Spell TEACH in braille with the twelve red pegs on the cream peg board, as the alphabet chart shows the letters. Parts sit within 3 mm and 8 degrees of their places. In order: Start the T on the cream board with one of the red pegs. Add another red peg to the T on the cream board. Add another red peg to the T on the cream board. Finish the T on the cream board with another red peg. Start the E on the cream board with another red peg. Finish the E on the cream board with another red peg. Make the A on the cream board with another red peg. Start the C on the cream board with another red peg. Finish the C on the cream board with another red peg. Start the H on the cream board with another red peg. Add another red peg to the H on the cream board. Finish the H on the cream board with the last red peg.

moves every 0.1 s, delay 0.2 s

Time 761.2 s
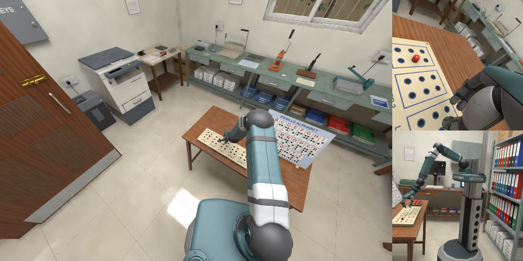C551 R558719400500600501512499599022t515528624i521565626m504565625e555587331

R545501466500510500500
R545500467500510500500
R545500467500511500500
R545500466499511500500
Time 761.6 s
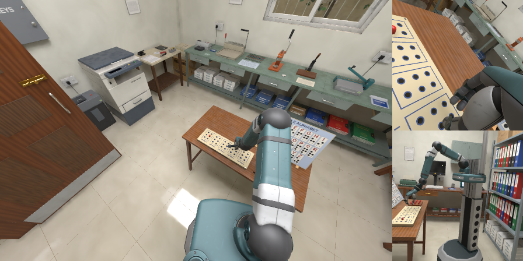C551 R577719386500600500526500597022t515528624i521565626m504565625e566583328

R545500466499511500500
R545500466500511500500
R545500466500512500500
R545500466500512500500
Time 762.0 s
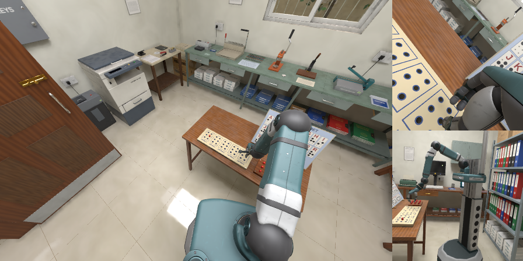C551 R595719372500600500541500591022t515528624i521565626m504565625e577581322

R545500465500512500500
R545500465500512500500
R546500466500512500500
R546501466500512500500
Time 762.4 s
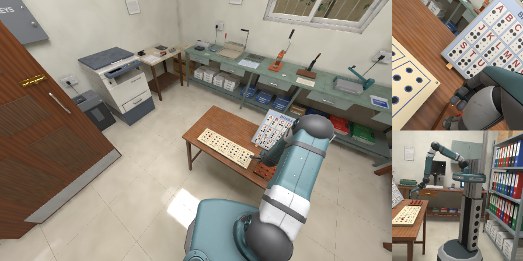C551 R613719357500600500557500582022t515528624i521565626m504565625e589580315

R545501465500512500500
R543502466500512500500
R537505471500510500500
R528508478499507499500
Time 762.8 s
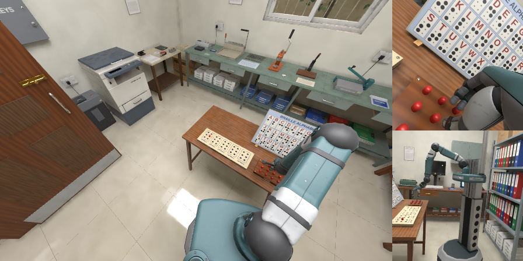C551 R632719343500600500571500570022t515528624i521565626m504565625e600580306

R518506486499504499500
R509504492
R504502496500501500500
hold
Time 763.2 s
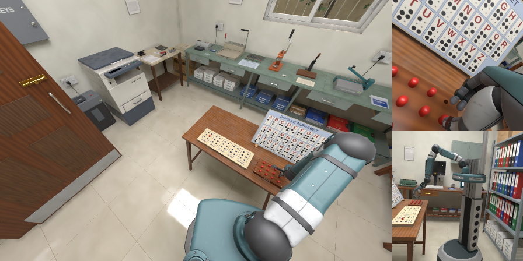C551 R644721334500600500579500562022t515528624i521565626m504565625e607583300

hold
hold
R499507500
R499515500
